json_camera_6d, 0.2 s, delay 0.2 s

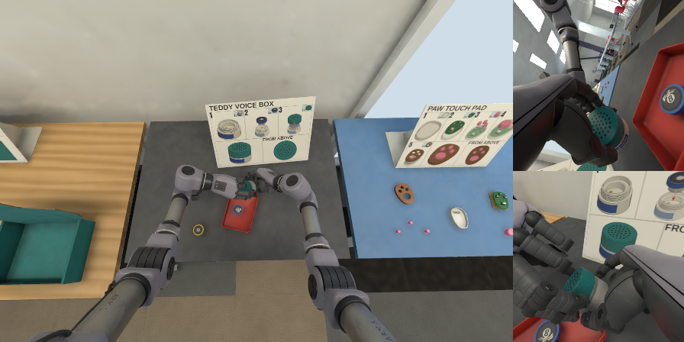R -22 64 886, -57 53 63, -32 -85 42, 33, tips 16 13 124, 23 78 126, 5 45 63, -12 43 56, -28 40 51. L -51 70 858, 61 -3 79, -74 -38 56, 67, tips 14 -6 124, 24 -88 126, 5 -87 125, -11 -41 65, -27 -38 59. Base. Camera 933, 0 -36 -93
{"right": {"position": [-0.022, 0.064, 0.886], "rotation": [-0.753, -0.038, -0.657, -0.321, -0.850, 0.417], "gripper": 0.033, "thumb": [0.016, 0.013, 0.124], "index": [0.023, 0.078, 0.126], "middle": [0.005, 0.045, 0.063], "ring": [-0.012, 0.043, 0.056], "little": [-0.028, 0.040, 0.051]}, "left": {"position": [-0.051, 0.070, 0.858], "rotation": [-0.279, 0.926, 0.253, -0.739, -0.375, 0.559], "gripper": 0.067, "thumb": [0.014, -0.006, 0.124], "index": [0.024, -0.088, 0.126], "middle": [0.005, -0.087, 0.125], "ring": [-0.011, -0.041, 0.065], "little": [-0.027, -0.038, 0.059]}, "base": [0.000, 0.000, 0.000]}

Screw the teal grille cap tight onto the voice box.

{"right": {"position": [-0.022, 0.065, 0.885], "rotation": [-0.741, -0.065, -0.669, -0.216, -0.919, 0.330], "gripper": 0.018, "thumb": [0.022, 0.051, 0.114], "index": [0.020, 0.043, 0.114], "middle": [0.005, 0.045, 0.063], "ring": [-0.012, 0.042, 0.056], "little": [-0.027, 0.040, 0.051]}, "left": {"position": [-0.051, 0.070, 0.859], "rotation": [0.411, 0.868, -0.277, -0.670, 0.494, 0.554], "gripper": 0.067, "thumb": [0.014, -0.006, 0.124], "index": [0.025, -0.088, 0.126], "middle": [0.005, -0.087, 0.125], "ring": [-0.012, -0.041, 0.065], "little": [-0.027, -0.038, 0.059]}, "base": [0.000, 0.000, 0.000]}
